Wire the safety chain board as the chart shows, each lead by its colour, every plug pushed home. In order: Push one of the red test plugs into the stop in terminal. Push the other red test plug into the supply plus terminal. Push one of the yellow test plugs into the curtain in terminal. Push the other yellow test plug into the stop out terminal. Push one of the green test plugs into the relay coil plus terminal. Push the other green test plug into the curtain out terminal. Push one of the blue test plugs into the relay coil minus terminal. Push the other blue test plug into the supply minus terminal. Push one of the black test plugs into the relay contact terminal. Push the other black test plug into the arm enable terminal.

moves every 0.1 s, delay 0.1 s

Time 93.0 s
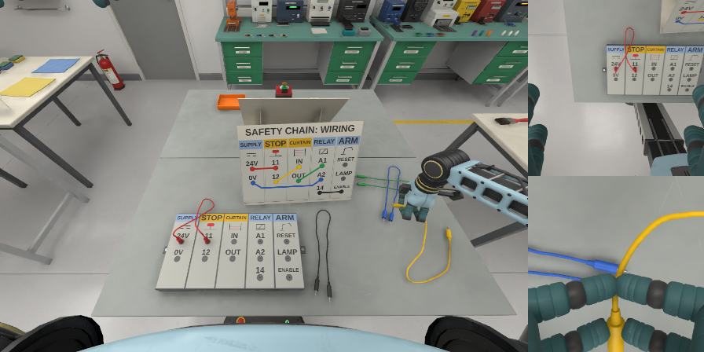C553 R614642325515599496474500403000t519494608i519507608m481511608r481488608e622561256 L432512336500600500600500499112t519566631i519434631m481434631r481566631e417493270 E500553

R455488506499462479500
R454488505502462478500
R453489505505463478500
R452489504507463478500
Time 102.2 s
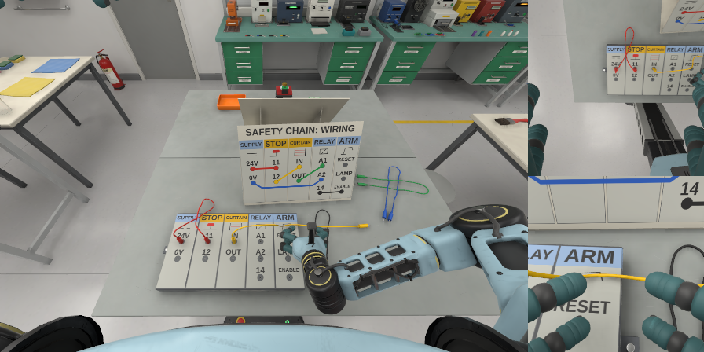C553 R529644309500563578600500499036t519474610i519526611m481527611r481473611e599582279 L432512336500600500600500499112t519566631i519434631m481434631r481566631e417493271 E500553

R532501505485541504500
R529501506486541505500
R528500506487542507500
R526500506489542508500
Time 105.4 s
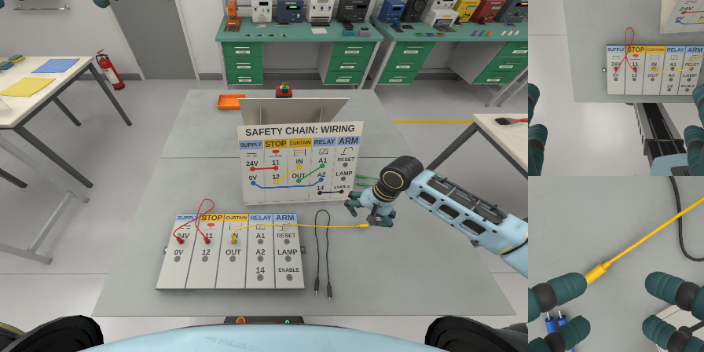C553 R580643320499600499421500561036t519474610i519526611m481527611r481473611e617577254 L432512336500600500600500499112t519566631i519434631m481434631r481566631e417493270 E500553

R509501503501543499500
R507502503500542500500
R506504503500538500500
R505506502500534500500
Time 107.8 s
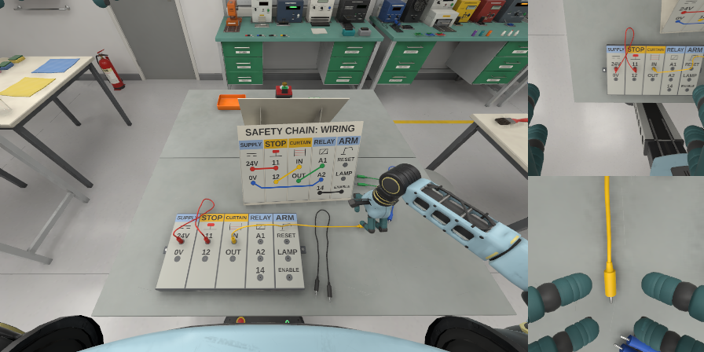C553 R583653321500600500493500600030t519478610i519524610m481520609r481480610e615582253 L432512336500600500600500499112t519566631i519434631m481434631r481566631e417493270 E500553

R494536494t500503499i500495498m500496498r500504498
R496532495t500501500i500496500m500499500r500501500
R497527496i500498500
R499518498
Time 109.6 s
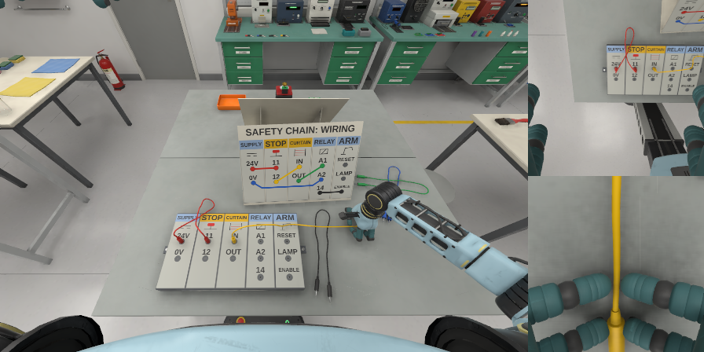C553 R582668320501600500492500600004t519490609i519510609m481513609r481487609e611589253 L432512336500600500600500499112t519566631i519434631m481434631r481566631e417493271 E500553

Rt500505500i500495500r500499500
Rt500501500i500499500m500499500r500501500
Rt500502498i500496497m500495498r500505498
Rt500505496i500492494m500492495r500509495
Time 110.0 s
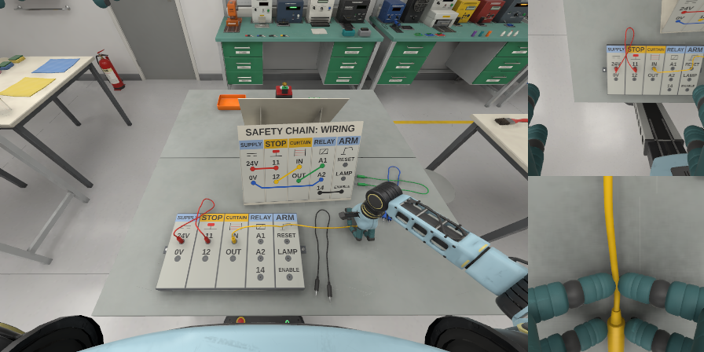C553 R582668320500600500492500600001t519492609i519509609m481513609r481486609e611589253 L432512336500600500600500499112t519566631i519434631m481434631r481566631e417493271 E500553

R500501499t500506496i500491494m500490494r500510494
Ri500491494
hold
hold
R499493499t500506496i500490494m500491494r500509494
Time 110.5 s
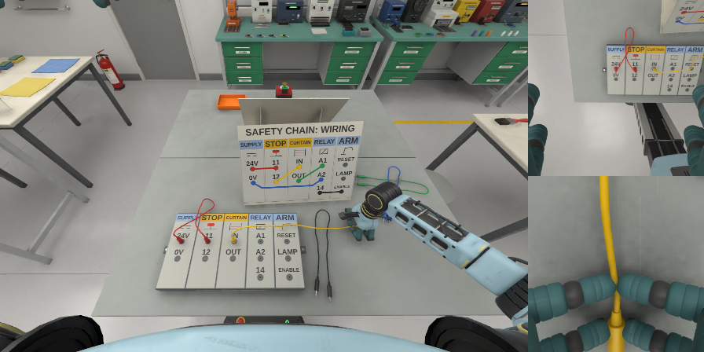C553 R582668320500600500492500600000t519493609i519508608m481512608r481489608e610589253 L432512336500600500600500499112t519566631i519434631m481434631r481566631e417493271 E500553

R498487499i500490493
R498482499t500506495m500490493
R495477500
R482465501500501500500
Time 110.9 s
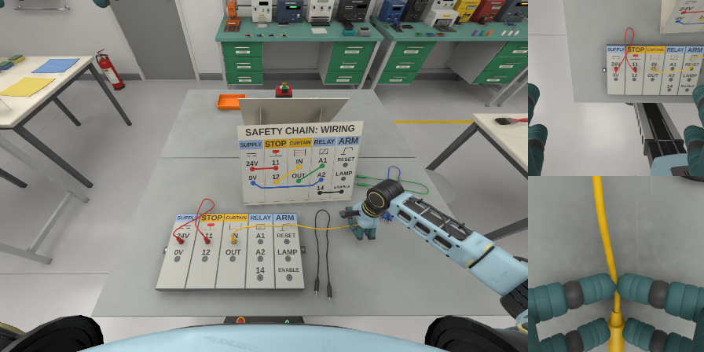C553 R581664319500600500492500600000t519492609i519508609m481511608r481489608e611588252 L432512336500600500600500499112t519566631i519434631m481434631r481566631e417493270 E500553

R465452502500502501500
R449447503499503503500
R438448503499503504500
R431453504499503507500
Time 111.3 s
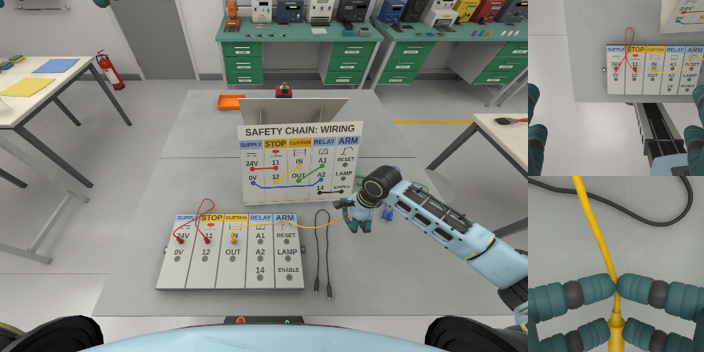C553 R570650321499600500494500600000t519492609i519508608m481511608r481489608e611587255 L432512336500600500600500499112t519566631i519434631m481434631r481566631e417493271 E500553

R428456505499503509500
R427457505499503513500
R427458505499502518500
R428459505499502523500
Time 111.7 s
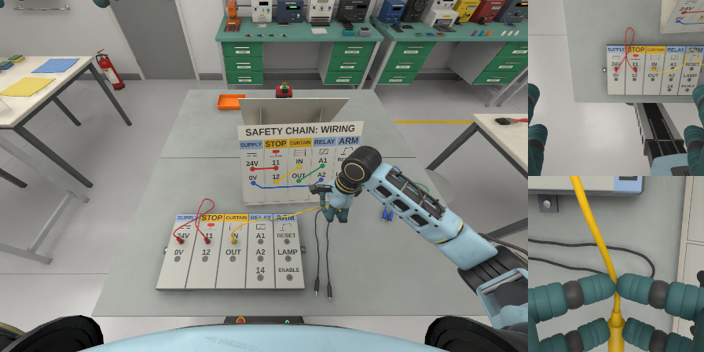C553 R547636323488599499498500600000t519492609i519508608m481511608r481489608e603592264 L432512336500600500600500499112t519566631i519434631m481434631r481566631e417493270 E500553

R429459505499502529500
R429460505500503534500
R428462505500504538500
R428465504501507540500
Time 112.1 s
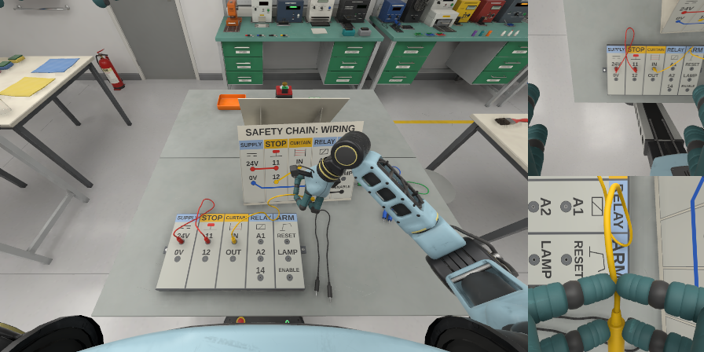C553 R522623325458591500500500600000t519492609i519508608m481511608r481489608e594596269 L432512336500600500600500499112t519566631i519434631m481434631r481566631e417493270 E500553

R428468504502509541500
R429473503504513541500
R431478502505516540500
R434485501507519539500
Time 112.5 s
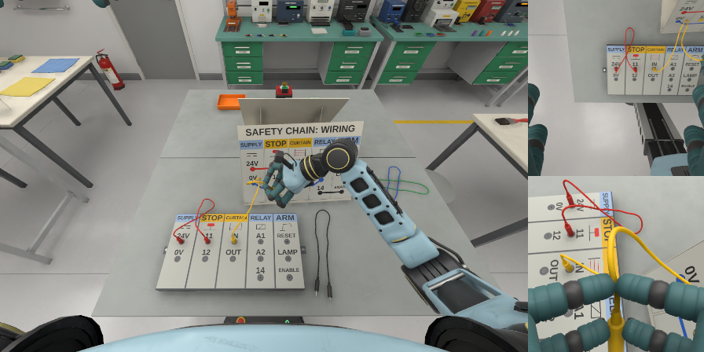C553 R498612327424564508510500599000t519492609i519508608m481511608r481489608e584604266 L432512336500600500600500499112t519566631i519434631m481434631r481566631e417493270 E500553

R438491500508521537500
R442497497510524535500
R445503493512527533500
R446509483513530528500
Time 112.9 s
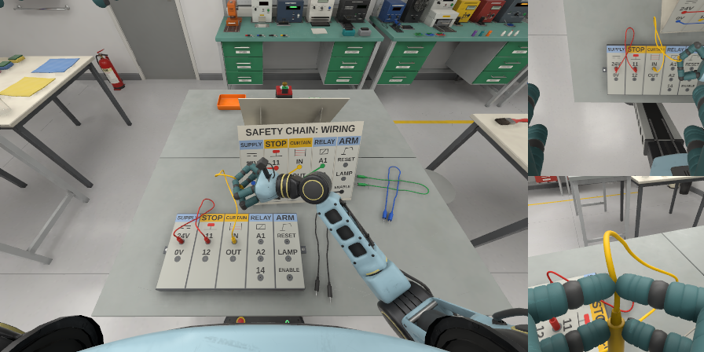C553 R477608328409528531532501595000t519492609i519507608m481511608r481489608e571614253 L432512336500600500600500499112t519566631i519434631m481434631r481566631e417493270 E500553

R447513469512532522500
R452517451509530514500
R459521438506526507500
R468531432503518503500
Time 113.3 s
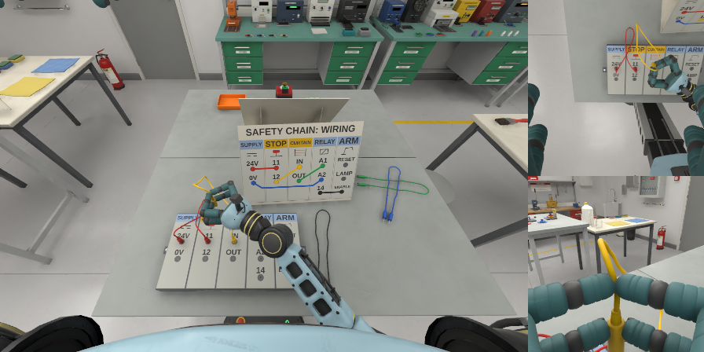C553 R460613319421502561561501579000t519492609i519507608m481511608r481489608e554617229 L432512336500600500600500499112t519566631i519434631m481434631r481566631e418493271 E500553

R476540434501511501500
R485548447
R491551462
R496545478
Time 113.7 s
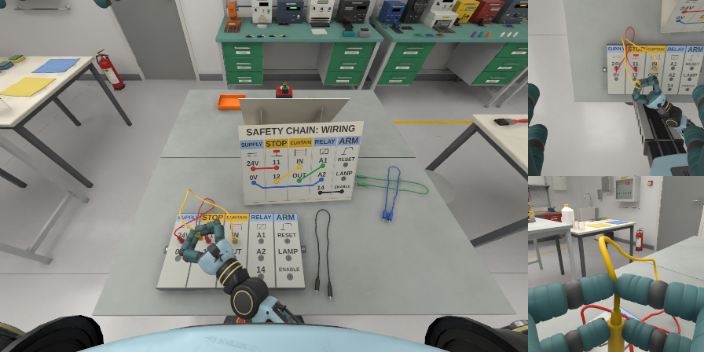C553 R452625300429500571571501571000t519492609i519507608m481511608r481489608e550613215 L432512337500600500600500499112t519566631i519434631m481434631r481566631e418493272 E500553

R498535487
R500521493
hold
R501504498
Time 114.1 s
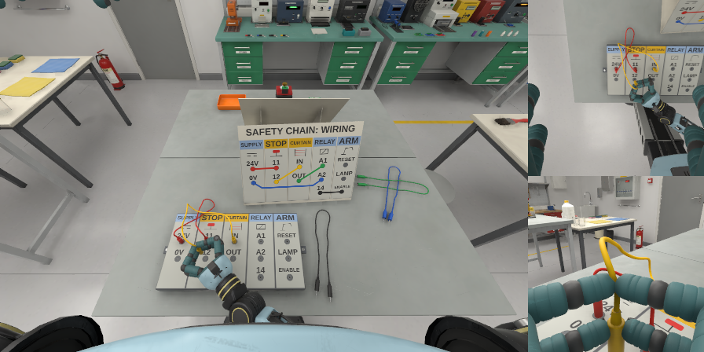C553 R451636295429500571571501571000t519492609i519507608m481511608r481489608e553615219 L432512337500600500600500499112t519566631i519434631m481434631r481566631e418493271 E500553

hold
hold
hold
hold
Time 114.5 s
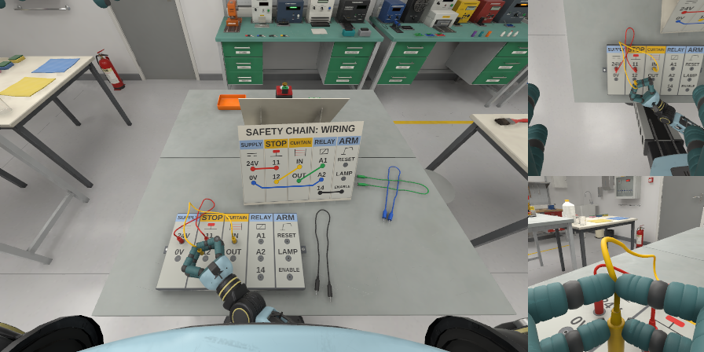C553 R451637296429500571571500571000t519492609i519507608m481511608r481489608e554615220 L432512337500600500600500499112t519566631i519434631m481434631r481566631e418493271 E500553

hold
R502499499
hold
R502499499
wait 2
